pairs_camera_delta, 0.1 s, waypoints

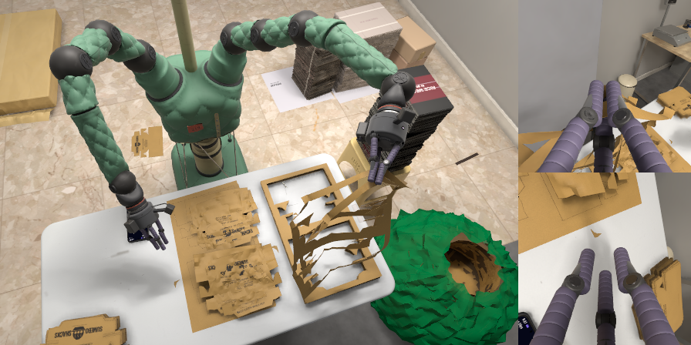R -322 237 1103, 37 85 37, 45 19 -88, 23. L 245 14 710, -34 87 -34, -78 -47 -41, 5. Camera 1989, 4 -48 -87

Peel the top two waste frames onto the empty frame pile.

R: position x=+0 y=+0 z=+0 | L: position x=+1 y=+0 z=+0 rotation rx=-0.1 ry=+0.0 rz=+0.0 grip=-5
